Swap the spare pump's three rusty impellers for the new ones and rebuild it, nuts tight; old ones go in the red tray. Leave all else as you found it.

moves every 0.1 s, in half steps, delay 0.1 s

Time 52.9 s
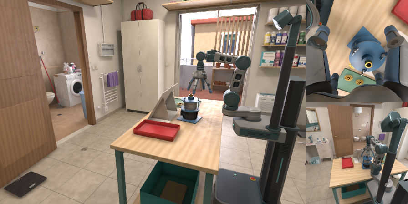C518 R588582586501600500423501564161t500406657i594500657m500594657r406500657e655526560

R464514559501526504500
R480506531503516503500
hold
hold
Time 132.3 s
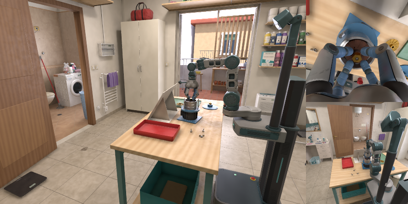C518 R578602596500600500586500551033t500474657i526500657m500526657r474500657e640526563

R500500500500526500500
hold
hold
R500500500500494500500t500505500i496500500m500496500r505500500
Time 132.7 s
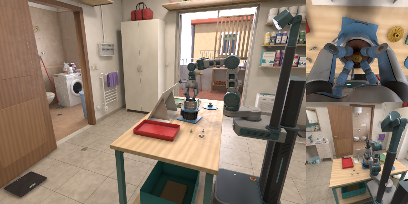C518 R578602596500600500591500541033t500474657i526500657m500526657r474500657e640526562

R500500500500490500500
R500500502500482500500t500505500i496500500r505500500
R500500502500470500500t500505500i496500500m500496500r505500500
R500500500500438500500t500505500i496500500m500496500r505500500
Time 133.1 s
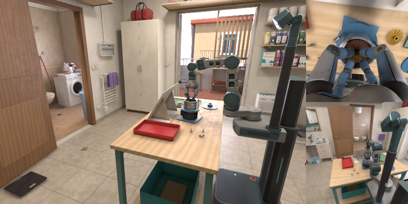C518 R578602597500600500587500550025t500479658i522500657m500522657r479500657e640526562

R500498500500404500500t500500499i496500500r505500500
R500498502500388500500t500498500i501500500m500496501r500500499
R500500502500386500500t500505498i495500497m500496498r506500497
R500500500500384500500t500512495i484500492m500487493r516500491
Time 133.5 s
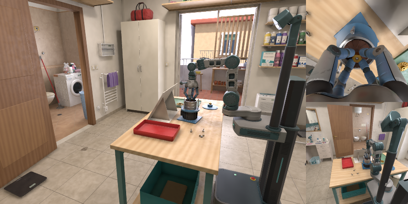C518 R578602597501600500535500594021t500479657i521500658m500519658r480500658e641526565

R500500498500384500500t500518491i475500486m500478486r526500485
R500498500498384500500t500519490i473500485m500476485r528500484
R500498500498386500500t500518491
R500498500500386500500
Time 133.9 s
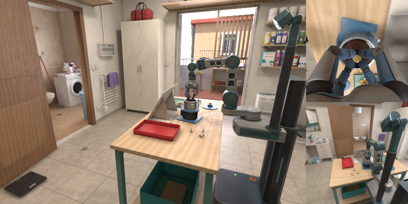C518 R578602597500600500452500588016t500483657i519500657m500517656r482500657e643526568

R500498500500386500500
R500498500500384500500
R500498500500384500500
R500498500500386500500
